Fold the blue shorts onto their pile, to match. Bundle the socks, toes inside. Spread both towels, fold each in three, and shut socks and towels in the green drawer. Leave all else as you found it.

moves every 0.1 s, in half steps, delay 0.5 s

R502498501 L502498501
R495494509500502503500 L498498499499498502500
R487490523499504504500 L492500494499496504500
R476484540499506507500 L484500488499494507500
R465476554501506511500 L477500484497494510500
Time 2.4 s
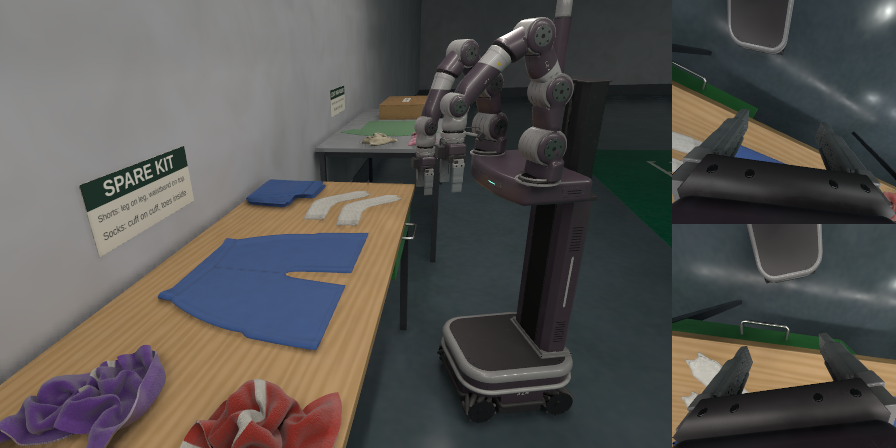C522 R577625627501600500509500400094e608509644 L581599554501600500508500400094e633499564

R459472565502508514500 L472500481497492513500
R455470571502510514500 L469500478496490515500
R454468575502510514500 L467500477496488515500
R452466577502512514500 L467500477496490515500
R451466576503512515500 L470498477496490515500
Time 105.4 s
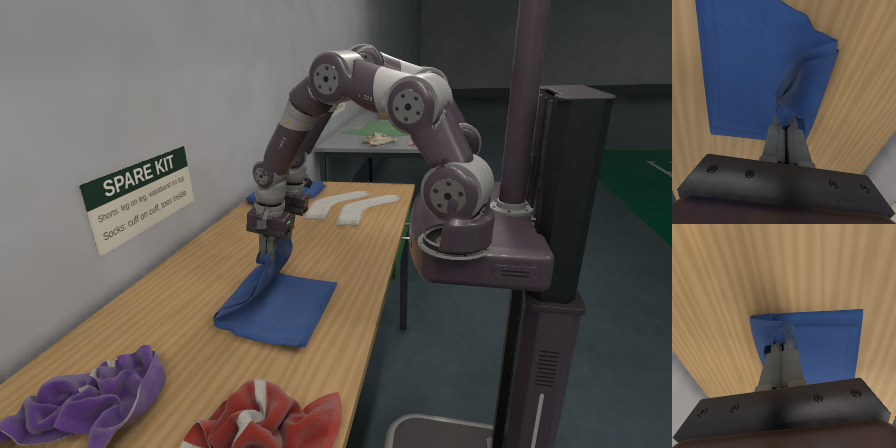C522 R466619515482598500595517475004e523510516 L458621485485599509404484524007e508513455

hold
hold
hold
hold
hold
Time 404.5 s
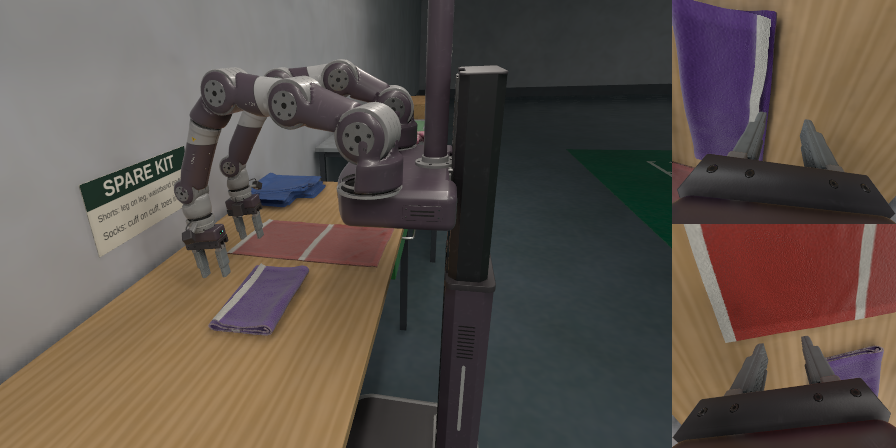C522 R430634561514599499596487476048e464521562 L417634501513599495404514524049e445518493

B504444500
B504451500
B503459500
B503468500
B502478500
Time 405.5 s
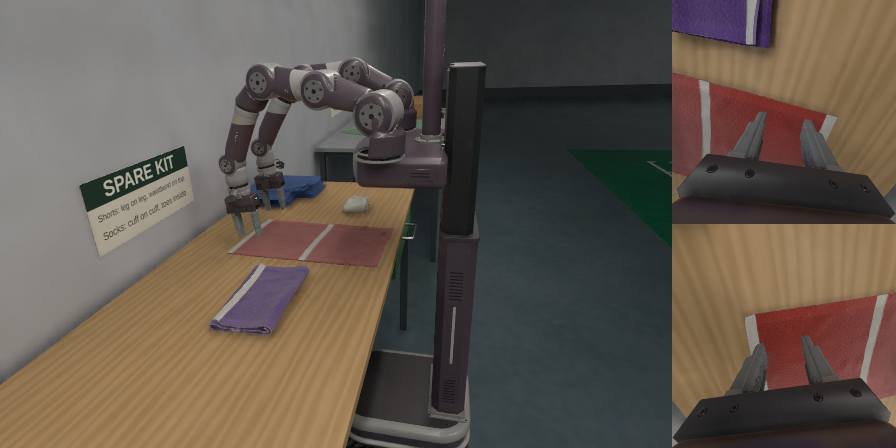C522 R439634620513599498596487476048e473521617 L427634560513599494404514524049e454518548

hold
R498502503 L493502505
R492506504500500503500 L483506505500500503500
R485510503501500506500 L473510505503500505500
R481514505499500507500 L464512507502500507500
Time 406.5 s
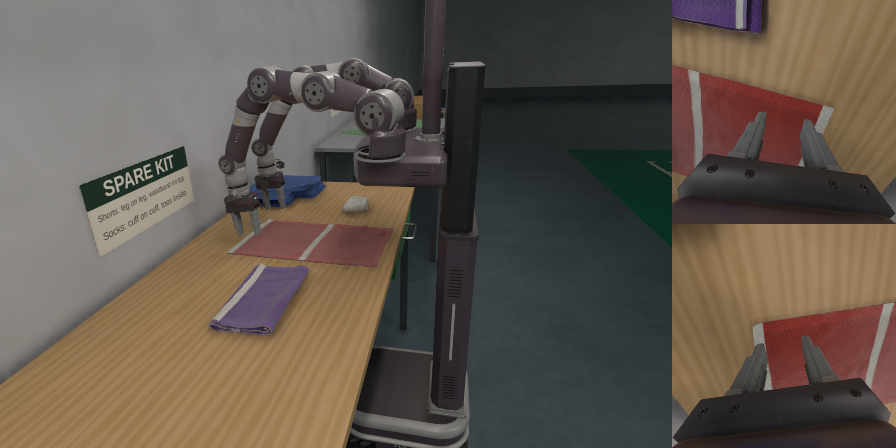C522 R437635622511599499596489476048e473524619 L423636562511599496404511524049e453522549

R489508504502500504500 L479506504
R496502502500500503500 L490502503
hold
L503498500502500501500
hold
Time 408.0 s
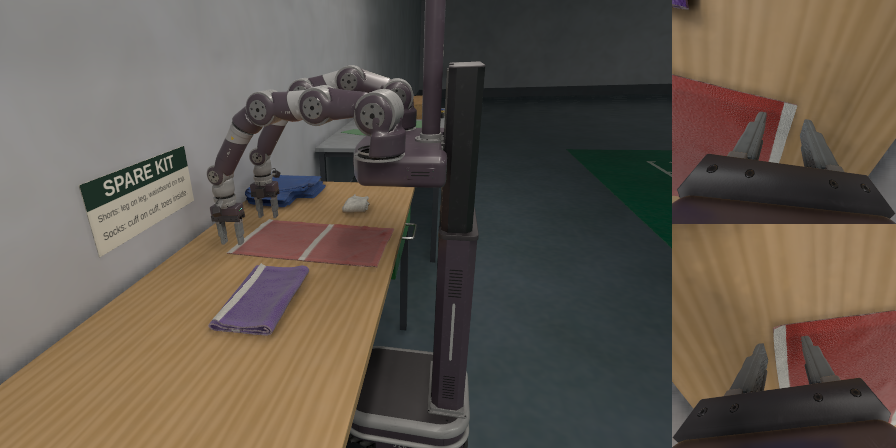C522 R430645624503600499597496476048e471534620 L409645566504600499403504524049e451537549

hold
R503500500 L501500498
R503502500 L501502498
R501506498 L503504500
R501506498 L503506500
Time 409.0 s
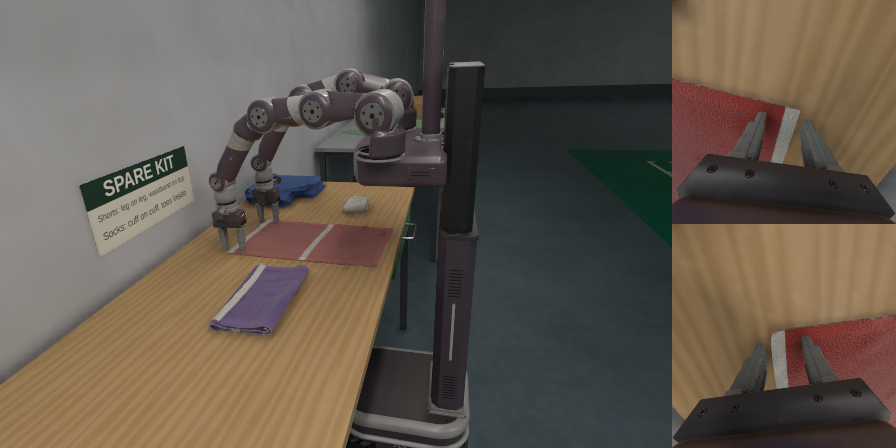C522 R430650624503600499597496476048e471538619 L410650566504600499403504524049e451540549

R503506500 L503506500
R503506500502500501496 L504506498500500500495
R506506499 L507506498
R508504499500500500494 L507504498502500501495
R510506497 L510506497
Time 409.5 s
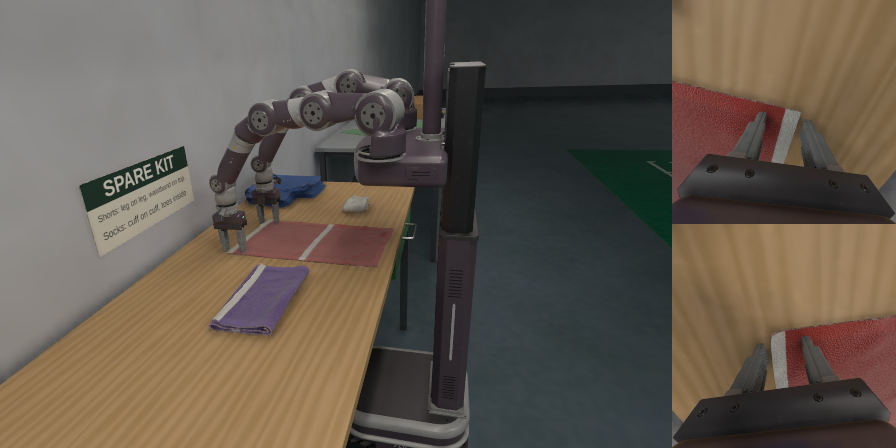C522 R430650624504600499597496476048e471539620 L410651566503600499403504524049e451542549

R510506497499500502494 L510506497499500502494
R512504497 L512504497
R511506499502500501495 L511506496500500500495
R512506497 L511506496
R510506497500500500494 L511506496500500500494
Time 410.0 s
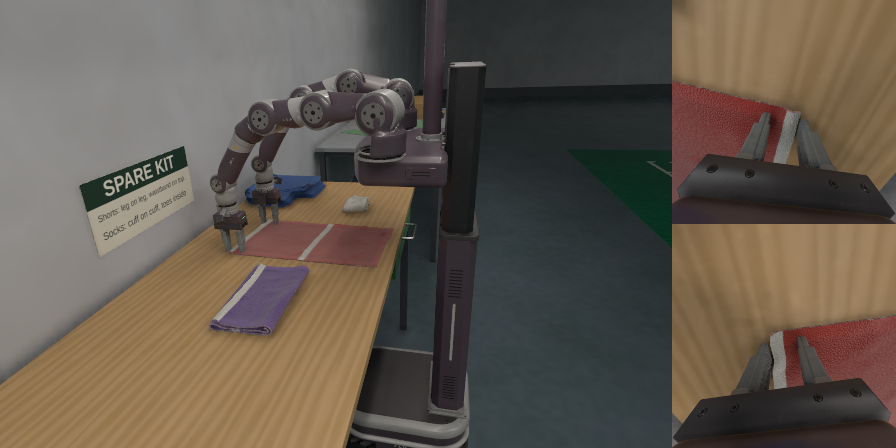C522 R431650624504600499597496476038e471538619 L411651566504600500403504524039e451541549

R512506497 L512504497
R512506497500500500495 L511506499500500500495
R512506497 L512506497
R510506497500500500492 L510506497500500500492
R508506499498500499492 L507506498500500500492
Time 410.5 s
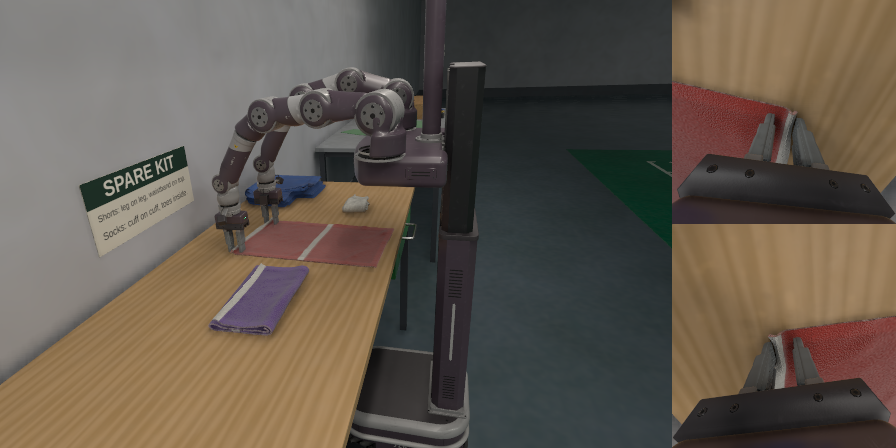C522 R433650623503600500597497476021e471537619 L412650566503600499403503524021e451539549

R507508498498500499495 L507506498500500500495
R506506499500500500495 L507506498500500500495
L505510497
L505508497
hold
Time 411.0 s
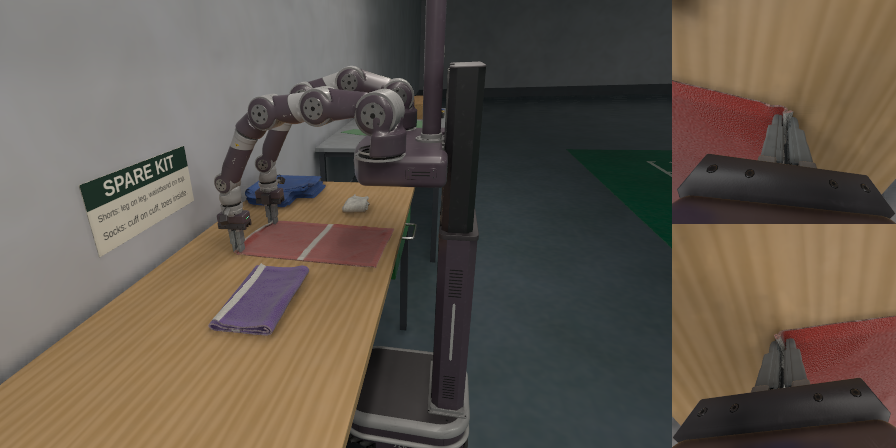C522 R434650623503600499597497476009e472536619 L414650566503600499403503524009e452538549

L505508497
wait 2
R507498498 L507498495
R507488498 L508488496
R510478497500500500500 L508474496500498500500
R510466497500500503500 L509462495
R514456495 L514454495500498503500
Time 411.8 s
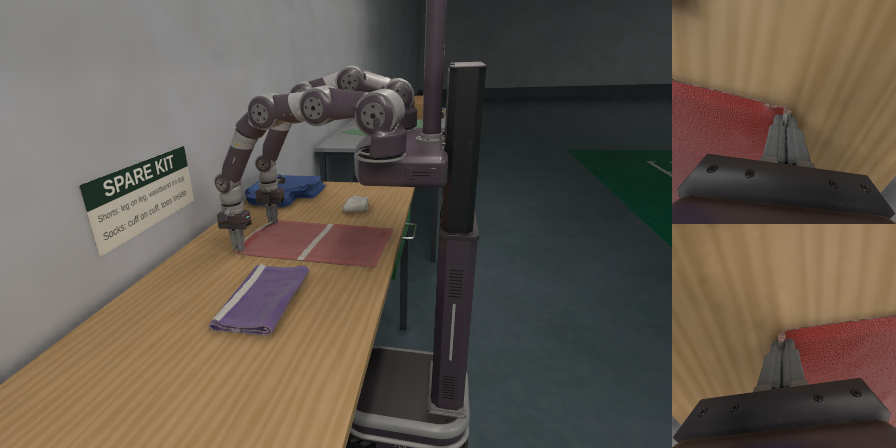C522 R434649623503600499597497476006e472535619 L414650566502600499403502525006e452538549

R518452494502500504500 L519452495502500504500
R521452493501500506500 L521452493501500506500
R521454493499500507500 L521454493502500507500
R522460494499500507500 L523460493502500507500
R522466494501500508500 L523464493502500507500
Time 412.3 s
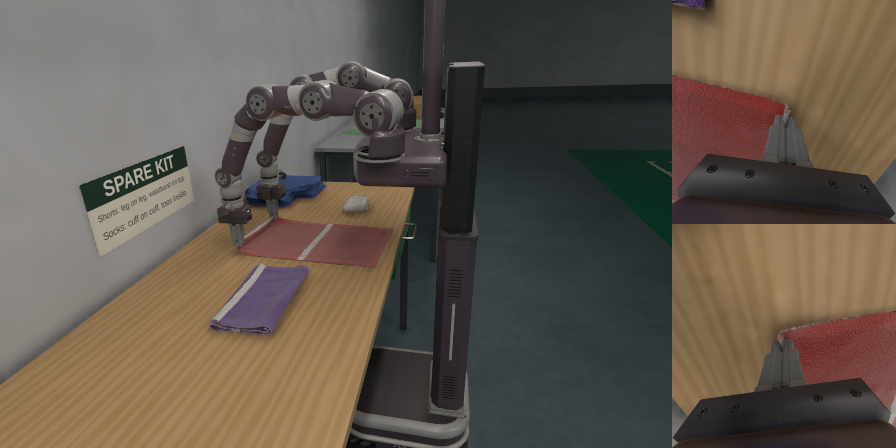C522 R436643623501600500597499476004e473527619 L416643565501600500403502524005e452528549

R519472495502500507500 L521472493503500505500
R514480495502500504500 L515480494503500505500
R508488496 L508490496
hold
L502498501
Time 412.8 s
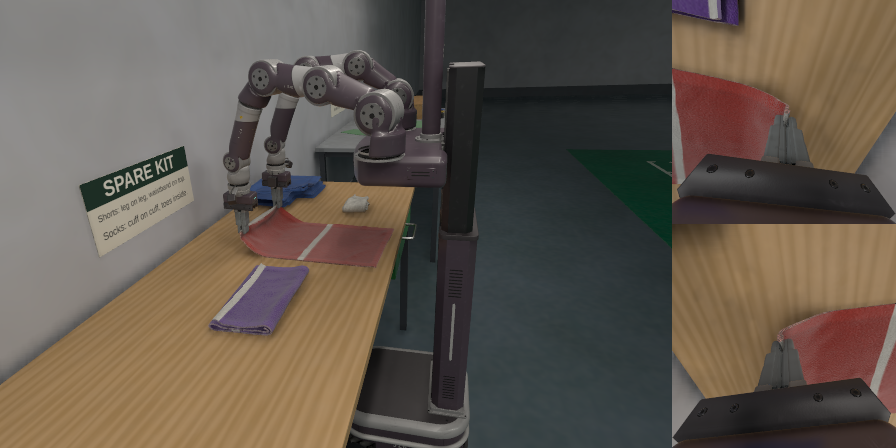C522 R441631621494600500597506476004e478513618 L421631563495600502403495524005e456513548

hold
hold
hold
B498500500
B490501500
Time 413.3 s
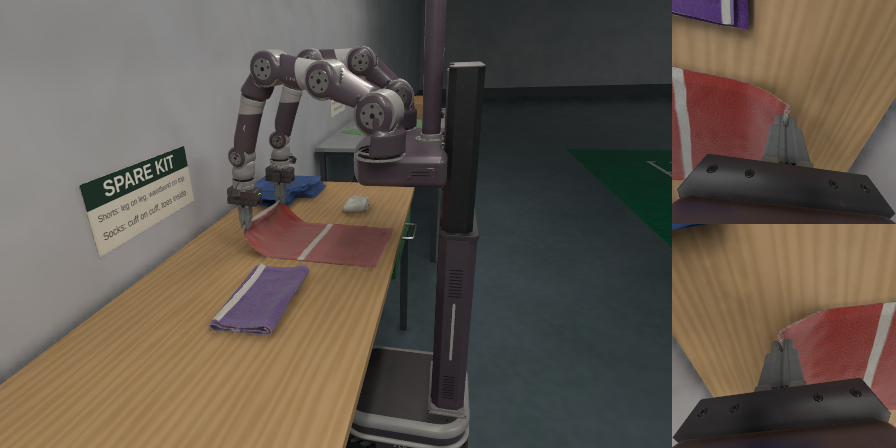C522 R443629620493600501597507476004e479510617 L423629563493600503403493524005e457510548

B476501500
R507496498500500503500 B461502500
B449502500
B443503500
B442503500
B446503500
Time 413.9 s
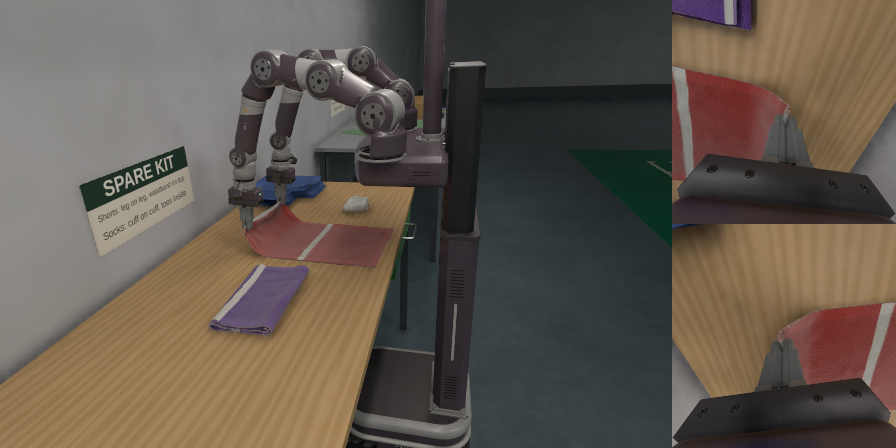C522 R446629619493600501597507476004e484510615 L426630562494600503403493524005e462510546

B454502500
B466501500
B480501500
hold
hold
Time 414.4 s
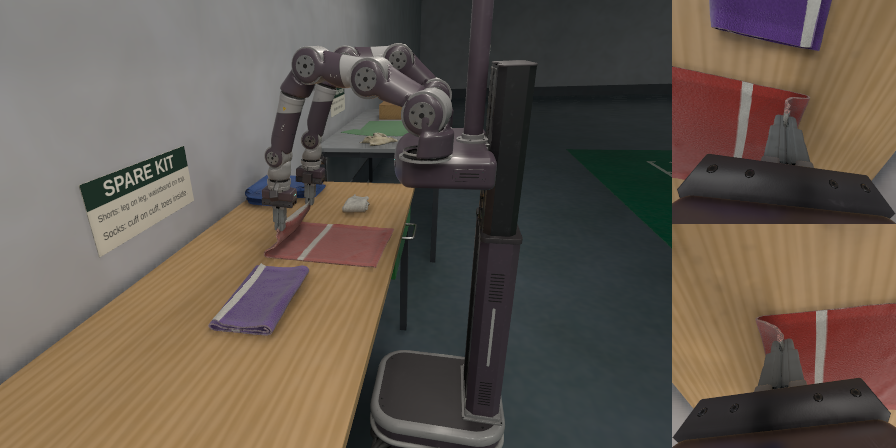C522 R476628610492600501597508476004e512510607 L456628553493600503403492524005e490510538

hold
hold
hold
hold
hold
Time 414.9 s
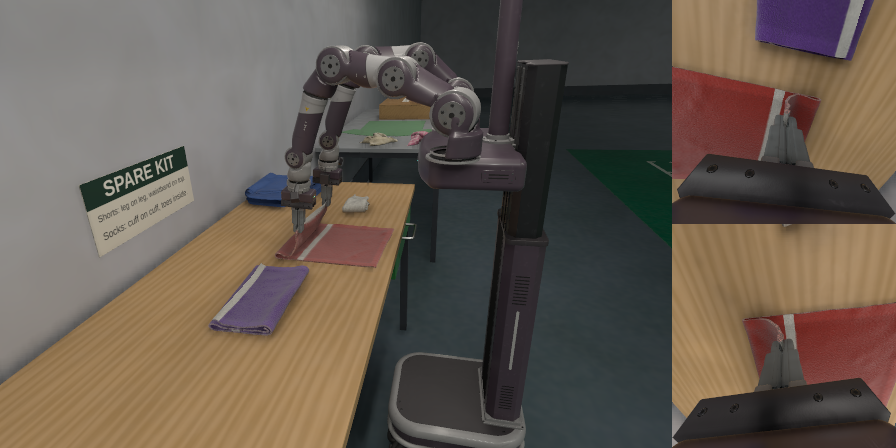C522 R485629608492600501597508476004e521510604 L465629550493600503403492524005e499510535

hold
hold
hold
hold
R507502498501500506500 L507502498502500507500
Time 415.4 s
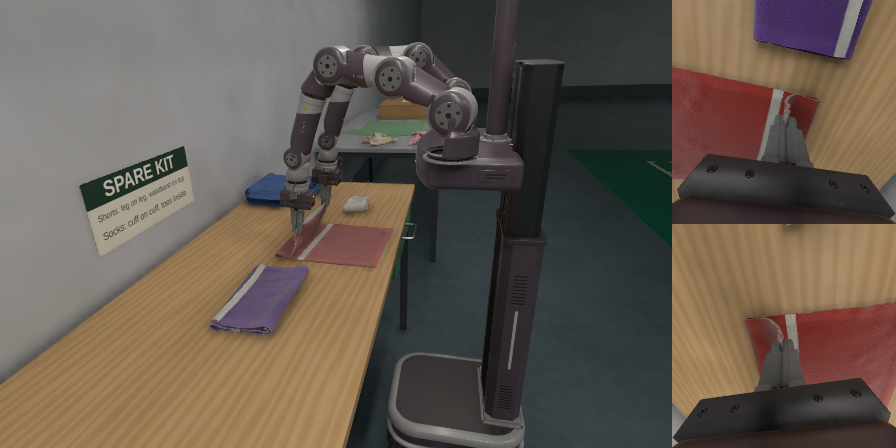C522 R485629608492600501597508476004e521510604 L465629550493600503403492524005e499510535

R510508497501500511500 L510508497504500511500
R512512497502500517500 L515512497506500515500
R514516495501500521500 L519518495508500519500
R517520495502500524500 L521520496510500523500
R519522495503500525500 L519522495510500526500
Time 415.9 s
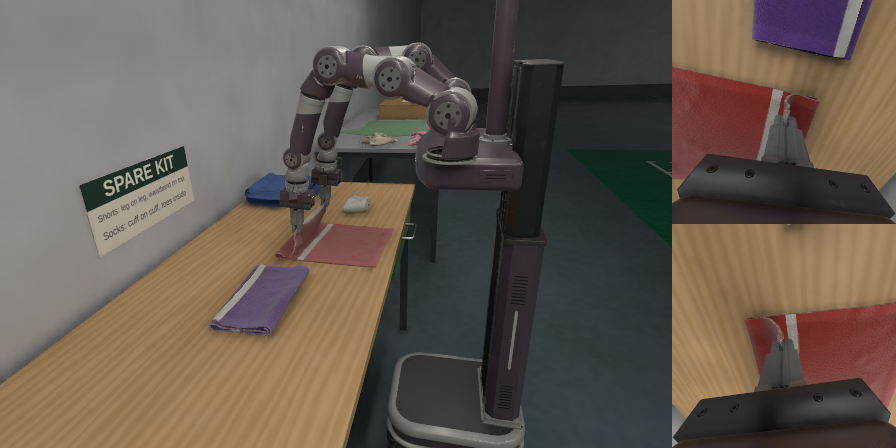C522 R485629608491600501597509476004e521510604 L465629550492600504403491524005e499510535

R518524496503500525500 L519526495510500523500
R517526495502500524500 L519528495510500523500
R517528495502500524500 L517528495510500523500
R515526497502500524500 L517526495510500523500
R515524497503500522500 L518524496510500520500
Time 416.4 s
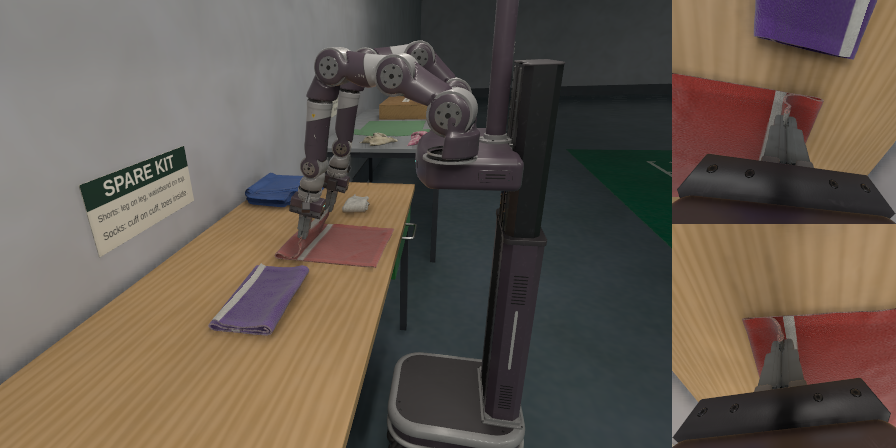C522 R489635607472596503593528476004e523512604 L469634549474596511407472522005e500512536

R515520497502500520500 L517520495509500517500
R517514495500500516500 L517514495506500512500
R514508495500500510500 L514508495503500510500
R510502497501500506500
hold
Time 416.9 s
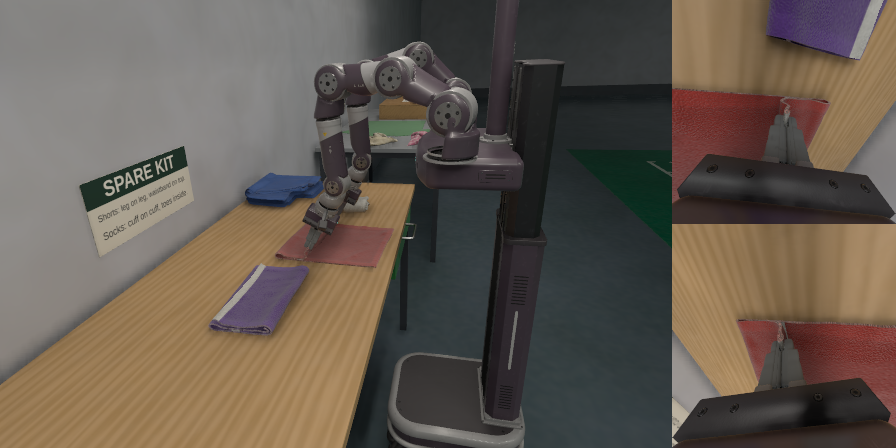C522 R492642606453588504585547477004e523523603 L474642548456588519414453519005e499522537

L503498500
R500500500
hold
R503498500 L506498499502502501500
R506498499500500500510 L511498496503502500510
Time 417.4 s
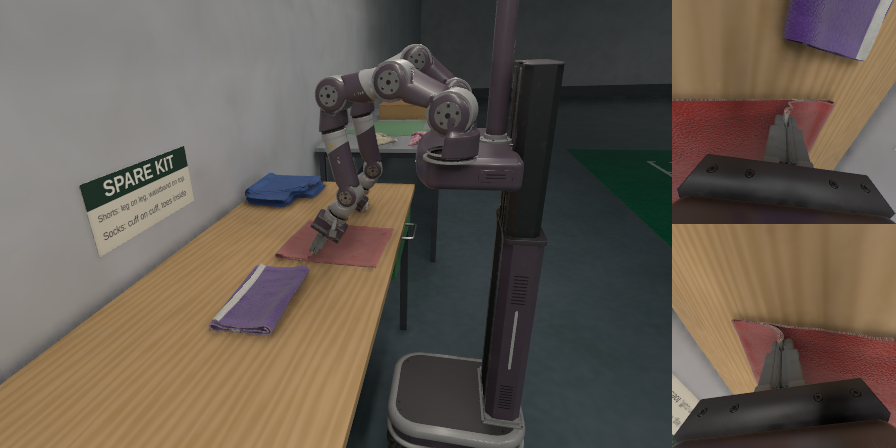C522 R495644605446584504581554477004e523527603 L476645547450584522417446518005e499527537

R510496497500500500509 L517496495501500498509
R515494497500500497512 L519494495500500497516
R521494496499500494500 L524494496498500496500
R525494494498500493517 L525494494498500493514
R525492494499500492500 L526492493497500490500
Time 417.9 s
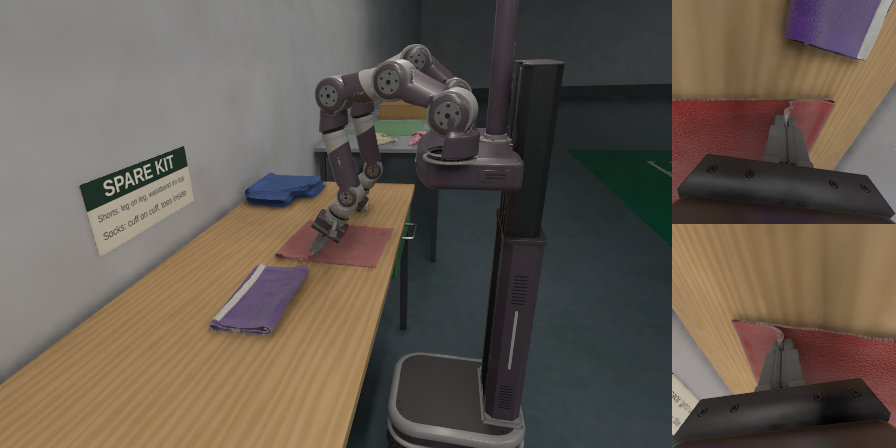C522 R495645605446584504581554477015e523527603 L477645547451584523417447518010e499527537

R526490493499500492500 L526490493497500490500
R523490493497500490500 L523490493496500492500
R522492494499498489504 L522492492496500492504
R518494496499498492500 L518494494496500492500
R514494495499500494500 L514494495498500493500
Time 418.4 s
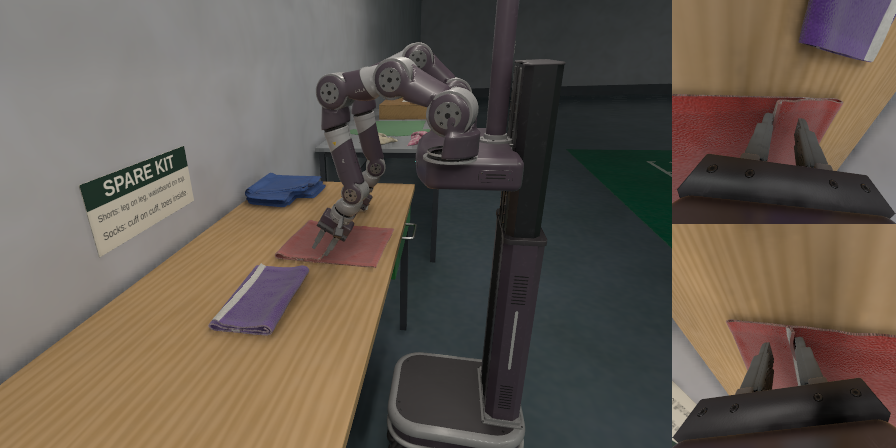C522 R501643604450587504584549477032e524525602 L483643546455587522415451519032e500525537

L508496499
hold
R503498500
hold
R504498498500500500503 L504498498500500500503
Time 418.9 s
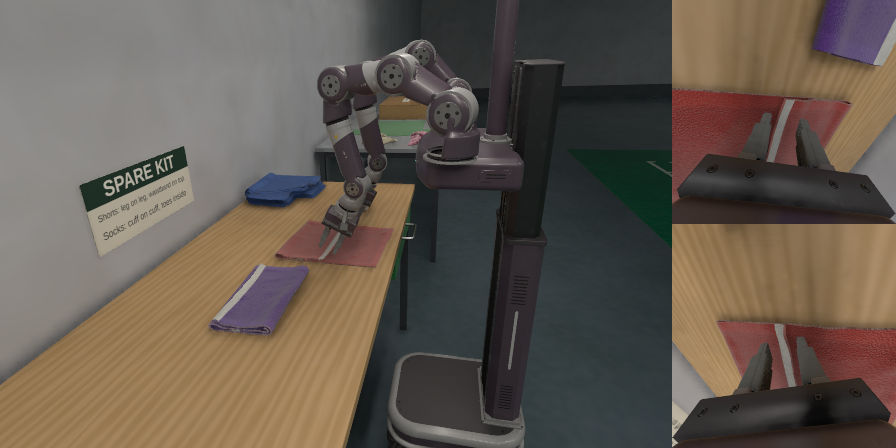C522 R505641603457590502588542477036e525521602 L488641544462590519411458520036e501521538

R514494495499500494500 L512492494498500496500
R525488491499500489507 L523486493495502491507
R537480488498500483500 L537480488492502484500
R550476485497500478504 L545478485490500480503
R558478482497500475500 L552480482489500479500
R562484480498500473500 L560484481487500477500
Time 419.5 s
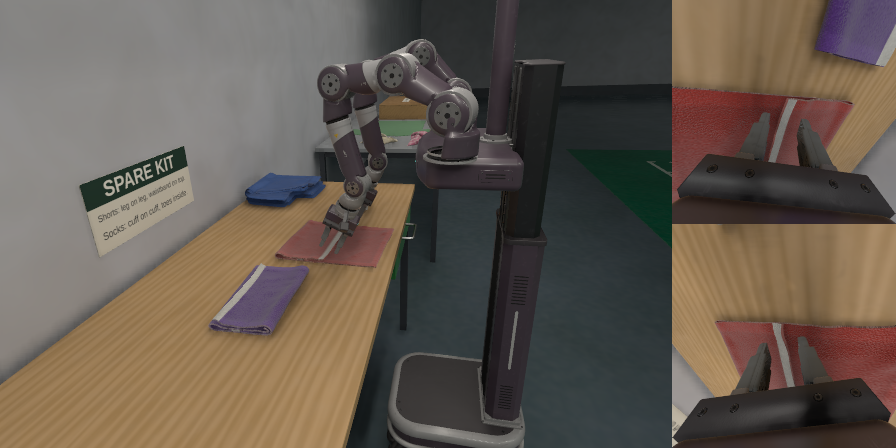C522 R507641602459591502588540476039e525520601 L489641544463591518411460520039e501520538

R562490480498500476500 L562492480489500479500
R560496481499500479500 L558498482492500481500
R548500484498500483500 L547500486494500485500
R534500489499500489500 L534498489496500489500
R521498493499500494500 L521498493498500493500
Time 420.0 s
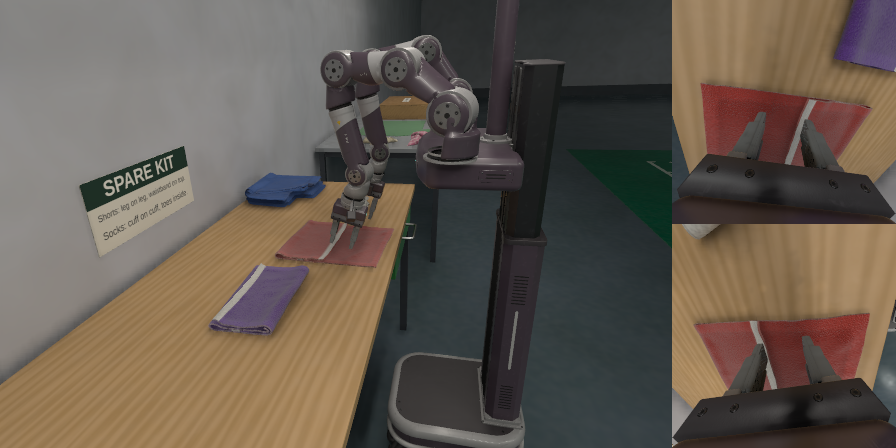C522 R520636598478598500595521476050e527511598 L502636539480597510405478524050e504511539

R510498497500500497500
R503500500
hold
hold
hold
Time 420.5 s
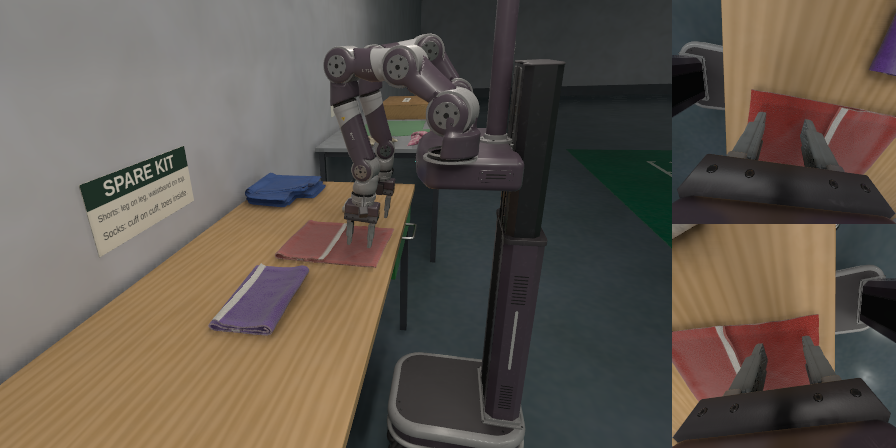C522 R531635595491600500597509475050e528510595 L512636536492600505403491524050e505510540

R507504498 L506504499498500499500
R514510495501500498500 L512510497
R518516494501498496500 L518516496497500498500
R522520492501498496500 L524520496497500498500
R525524491501500496500 L527524495497500498500
R525526491501500496500 L525528494495498496500
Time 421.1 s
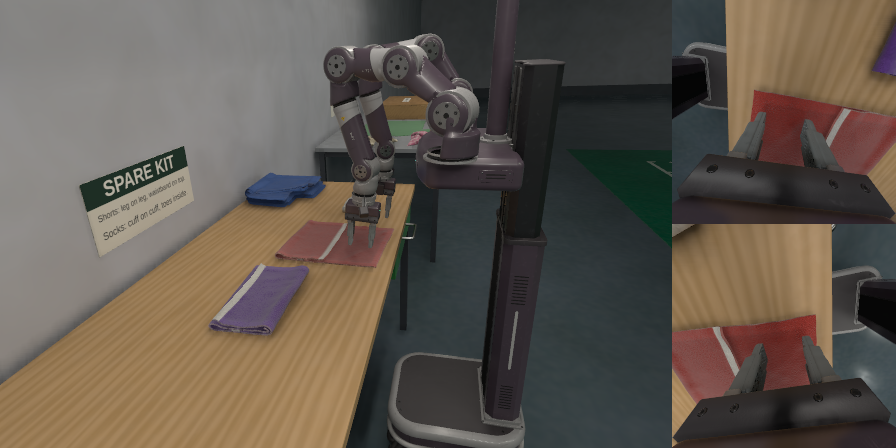C522 R531636595492600500597508475050e527510594 L513636536493600504403492524050e505510540

R519528495 L519530495
R512530497 L512528497500500497500
R508524499 L507524498
R506516499500500500500 L506518499
R504508498 L506508499
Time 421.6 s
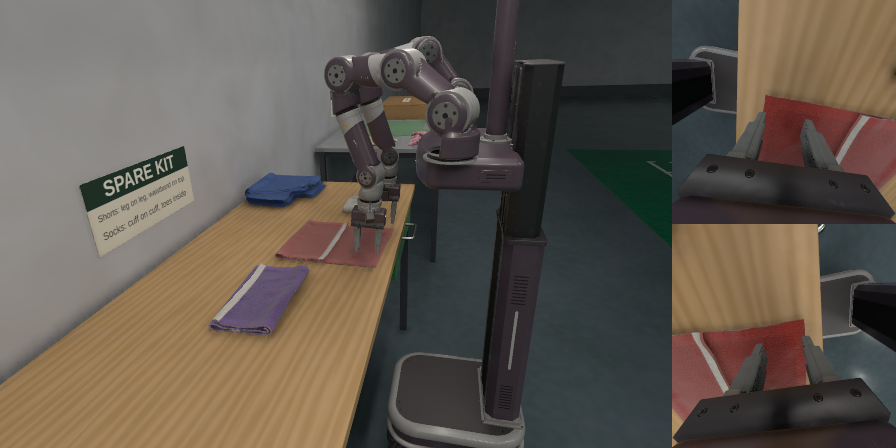C522 R537642593496600501597504476050e526517591 L518642535495600501403495524050e506518544

hold
L501498498
hold
hold
R502502501 L500502500
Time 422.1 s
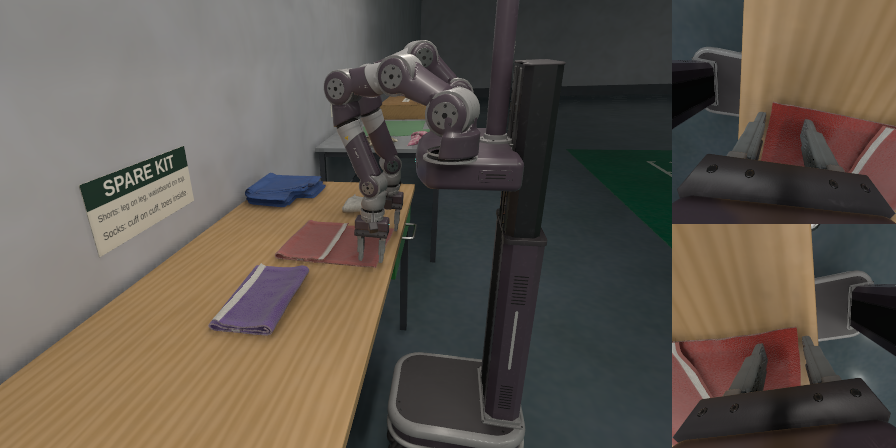C522 R538648592496600501597504476050e525523590 L520648535497600500403497524050e505524545

R503504500 L502504501
R503504500 L503504500
R501504498
R500504500 L501504498
R500504500
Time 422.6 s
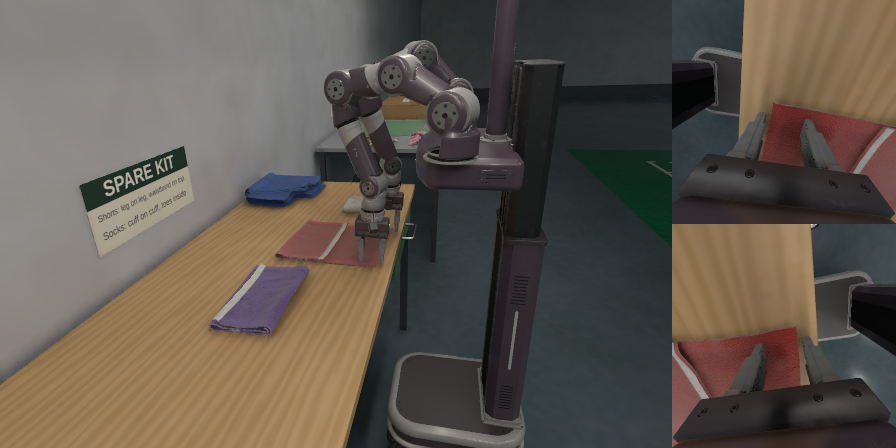C522 R539648592496600501597504476050e525524590 L520648534497600501403497524050e505524545

R500504500 L500504500
R503506500 L502504501
R503506500 L503504500
R503504500500500500495 L501504498498500499495
R500504500 L498504499
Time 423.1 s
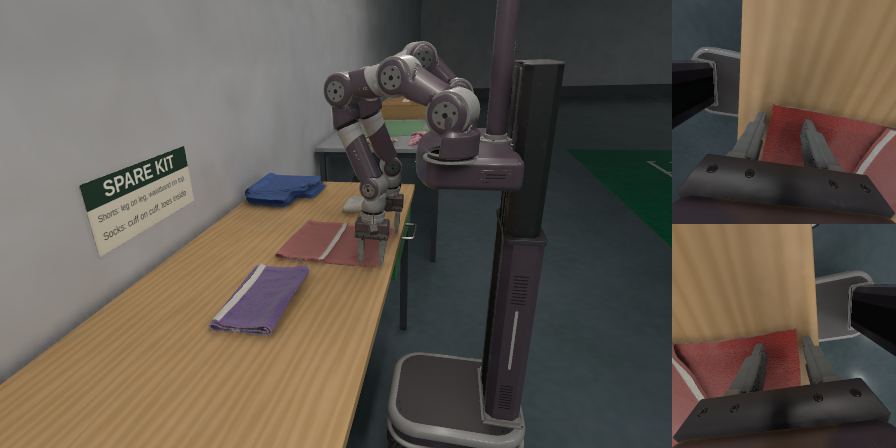C522 R539650592496600501597504476050e524525590 L520650534497600501403497524050e504526545

R497504500500500497494 L497502500501500498495
R494504501 L496504502
R496504502498500499495 L496504502500500500494
R493504502 L493502502
R493504502500500500494 L494504501498500499494
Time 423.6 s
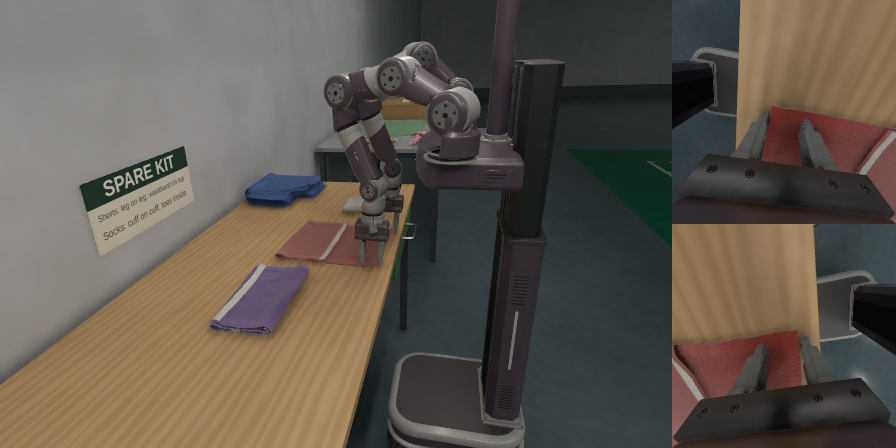C522 R538650592496600501597504476045e524526590 L520651534497600500403497524045e504527545

R492504501 L493504502
R493504502501500498494 L493504502500500500495
R490504503 L493504502
R493504502498500499495 L494504501501500498494
R492504501 L493504502
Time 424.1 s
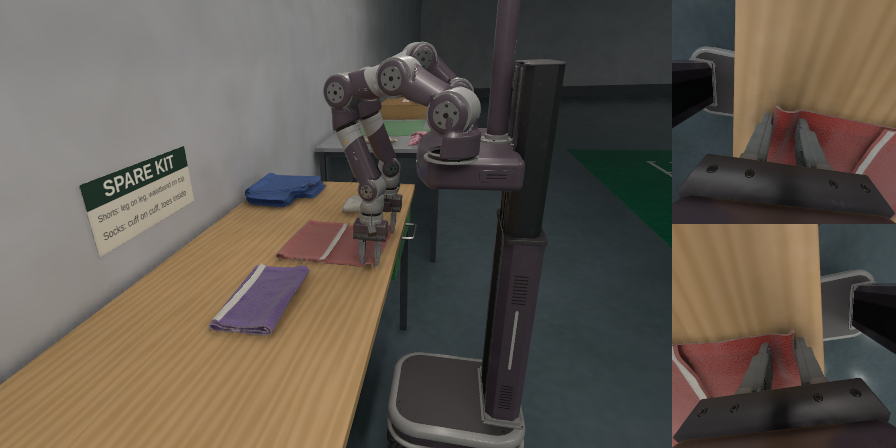C522 R537650593496600501597504476027e524525591 L518651535497600500403497524027e504526545

R494504501500500500492 L493504502498500499492
R494504501500500500492 L494504501500500500492
L497504500500500500495
L500504500500500500495
L500504500500500500495
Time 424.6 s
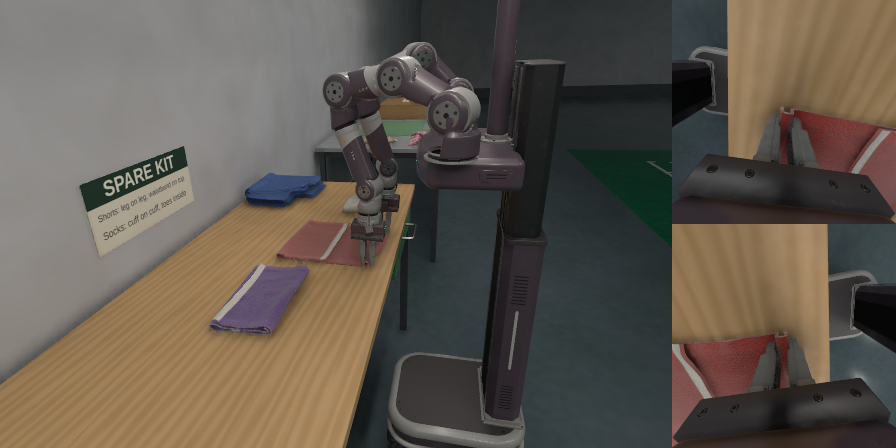C522 R535650593497600500597503476016e524525592 L517650535497600501403497524016e503526544

L500504500500500500495
hold
hold
hold
hold
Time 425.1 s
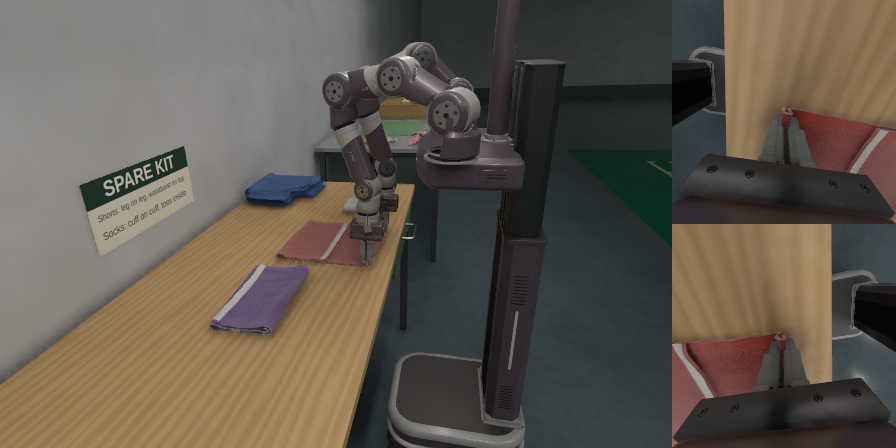C522 R534650593497600500597503476008e524525592 L516650535497600501403497525006e503526544

R500506500
hold
R500504500
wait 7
R500506500
hold
R500504500
hold
hold
hold
hold
hold
R500506500
hold
R500504500
hold
hold
hold
R500506500
hold
hold
R500504500
hold
hold
R500506500
hold
R500504500 L500506500
hold
L500504500
hold
hold
R500506500
hold
hold
R500504500
hold
hold
R499494502 L500494500
R497484500 L497482500
R496472502500500497500 L496468502500498497500
R496460502 L496456502501498496500
R489452504501500496500 L490452503501500496500
R482450506501500493500 L482450504498500496500
R475452506499500492500 L477452507497500495500
R471458508501500493500 L474458507495500493500
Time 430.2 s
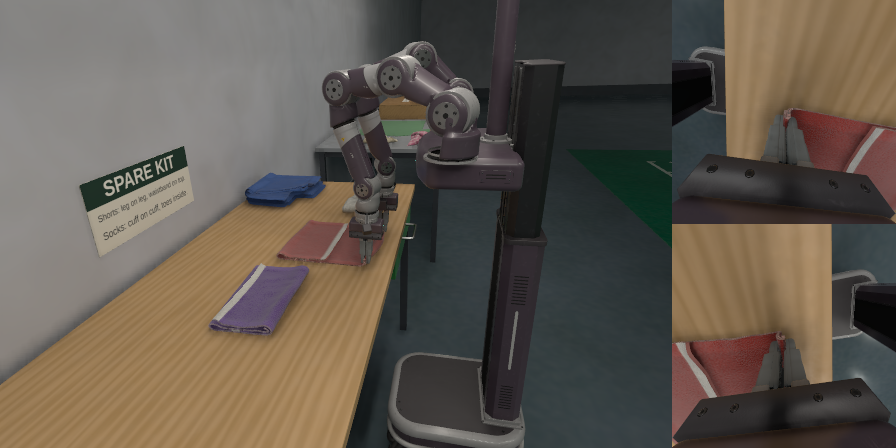C522 R534648593497600500597503476008e524521593 L516648536498600500403498524006e504521543

R470464509501500493500 L471464508496500492500
R468470508499500492500 L471468508496500492500
R474476507499500492500 L478476506495500493500
R481484505 L485484506497500495500
R490492503501500498500 L492490504
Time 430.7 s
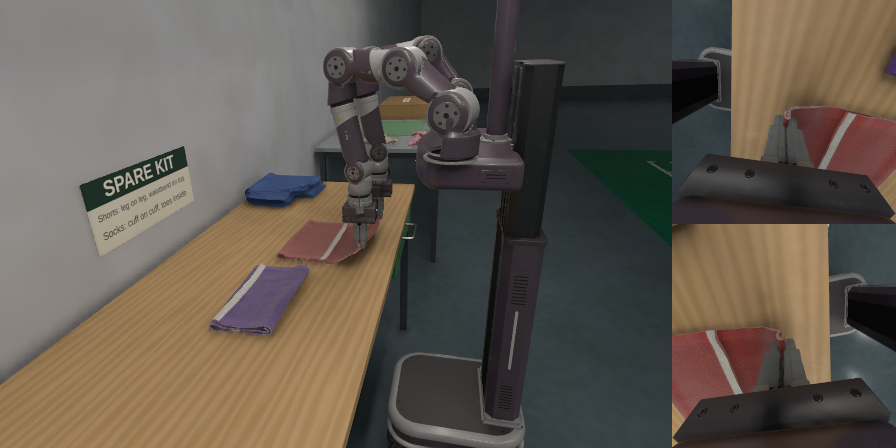C522 R529635595502600500597498476008e526508595 L511635537502600499403502524006e506507539

hold
hold
hold
hold
hold
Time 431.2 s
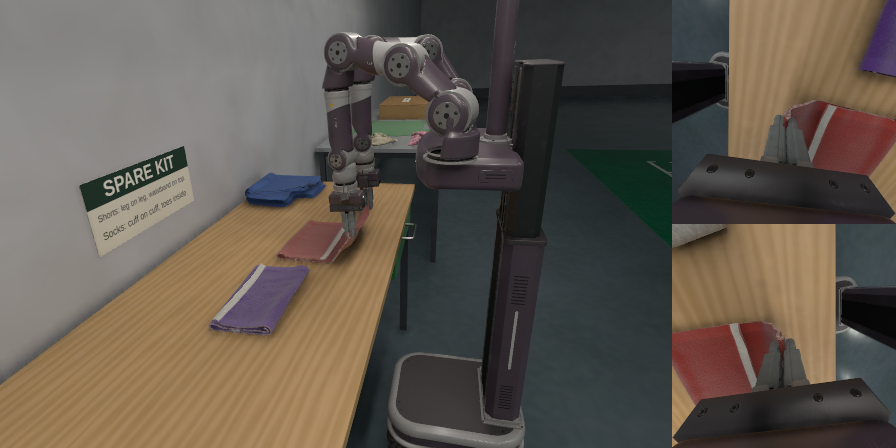C522 R522629597508600500597492476008e527503597 L505629539508600496403509524005e506502538

L503502500
hold
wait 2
B502500500
B510500500
R500500500 B524499501
